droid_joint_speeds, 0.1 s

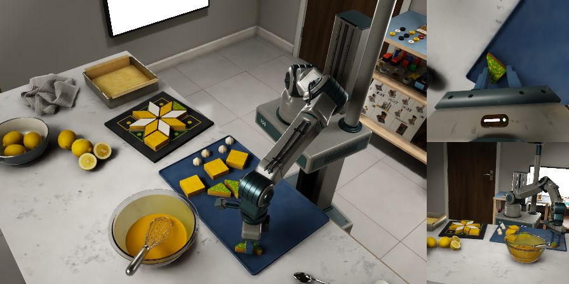R joints -62 59 -46 63 41 72 57, 559 426 28, 0 0 -100, -60 -80 -1, 36. Torso joints 509. Base. Camera 975 954 1004, -36 -65 -67, -87 49 1

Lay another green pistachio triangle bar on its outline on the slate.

[0.00, -0.06, -0.02, -0.04, -0.04, 0.09, 0.03, 0.69, 0.001, 0.000, 0.000, 0.00]
